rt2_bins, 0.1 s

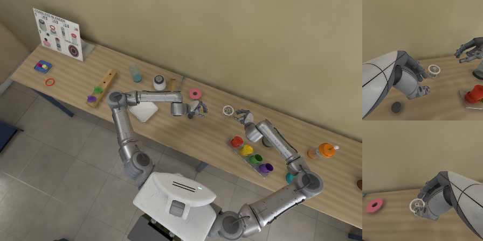R 704 -48 222, 10 64 -76, 99 -16 0, 23, tips 15 31 134, 25 70 136, 7 70 135, -11 44 71. L 596 136 223, 8 -63 -77, -99 -13 0, 20, tips 16 -33 134, 25 -69 135, 7 -69 135, -11 -43 71. Base. Camera 88 22 1365, 31 17 -93, 54 -84 2

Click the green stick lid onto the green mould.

0 128 127 128 128 128 128 199 128 128 128 128 128 128 128 128 128 128 128 128 128 128 128 128 128 128 207 128 128 128 128 128 128 128 128 128 128 128 128 130 147 135
